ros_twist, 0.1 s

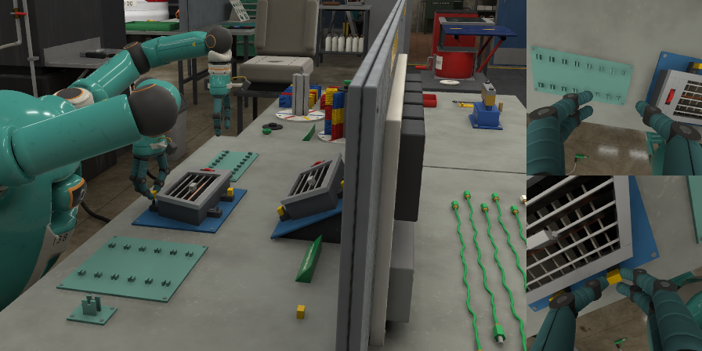R 306 120 55, -2 -3 -100, -52 -85 4, 11, tips 0 -15 146, 12 15 147, -12 10 145. L 435 400 143, 0 0 -100, -3 -100 0, 60, tips 0 39 145, 12 -38 147, -12 -38 147. Base. Camera 663 -1210 554, -6 94 -32, 100 7 0

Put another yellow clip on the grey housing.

right_twist: {linear: {x: 0.000, y: 0.000, z: 0.000}, angular: {x: 0.00, y: 0.00, z: 0.00}}
right_gripper: {position: 0.000}
right_thumb: {thumb_x: 0.000, thumb_y: 0.000, thumb_z: 0.000}
right_index: {index_x: 0.000, index_y: 0.014, index_z: -0.001}
right_middle: {middle_x: 0.000, middle_y: 0.000, middle_z: 0.000}
left_twist: {linear: {x: 0.000, y: 0.000, z: 0.000}, angular: {x: 0.00, y: 0.00, z: 0.00}}
left_gripper: {position: 0.060}
left_thumb: {thumb_x: 0.000, thumb_y: 0.000, thumb_z: 0.000}
left_index: {index_x: 0.000, index_y: 0.000, index_z: 0.000}
left_middle: {middle_x: 0.000, middle_y: 0.000, middle_z: 0.000}
cmd_vel: {linear: {x: 0.000, y: 0.000}, angular: {z: 0.00}}
